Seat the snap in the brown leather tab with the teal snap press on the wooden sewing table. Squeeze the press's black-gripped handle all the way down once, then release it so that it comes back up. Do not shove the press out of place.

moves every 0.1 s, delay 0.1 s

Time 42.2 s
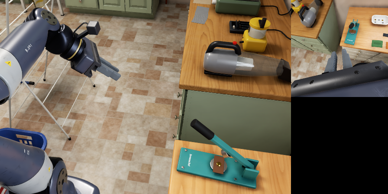C544 R482624398568572511524492403012e431567307

R547516500496512511500
R549516499497512511500
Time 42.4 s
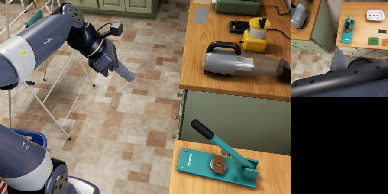C544 R492628398562578501515489402000e428565316

R551517496499512511500
R552518495501512511500
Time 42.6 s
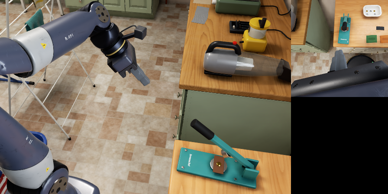C544 R506633397553585493505489401000e432563330

R553517492502512510500
R553517489503511509500
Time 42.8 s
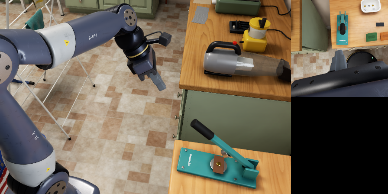C544 R515636396547588491499490401000e434563335

R552517486504511508500
R551517484505511507500
